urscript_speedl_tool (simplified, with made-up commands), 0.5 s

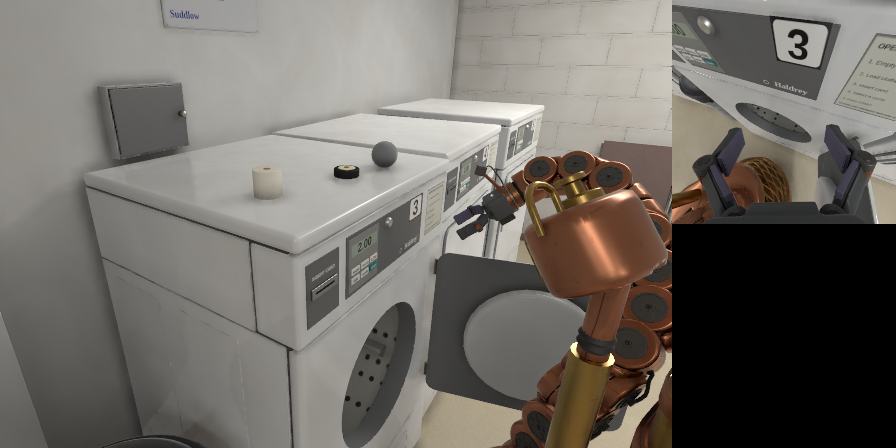R 297 394 947, -78 61 12, 19 5 98, 96. Camera 1364, 0 37 93, 100 0 0

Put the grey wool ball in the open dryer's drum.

speedl(in_tool([0.200, 0.027, -0.114, -0.26, 0.31, -0.05]), a=5)
rq_move(0)
